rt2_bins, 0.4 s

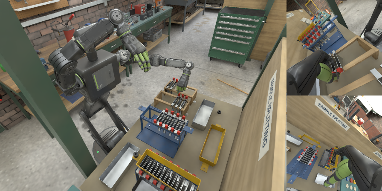R 427 10 624, 0 0 -100, 100 0 0, 96, tips 15 -12 123, 21 106 124, 4 106 125, -13 107 122, -28 104 102. L 447 455 157, 0 -1 -100, -10 99 -1, 15, tips 15 -26 125, 15 -68 125, 7 -44 74, -10 -40 66, -21 -39 60. Base. Camera 892 -489 1024, -50 55 -67, 77 64 -5

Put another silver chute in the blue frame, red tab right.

0 128 128 128 128 128 128 0 128 128 128 128 128 128 128 128 128 128 128 128 128 128 128 128 128 106 128 128 128 216 128 128 128 128 128 128 128 128 128 128 128 128 128 128 128 128 128 128
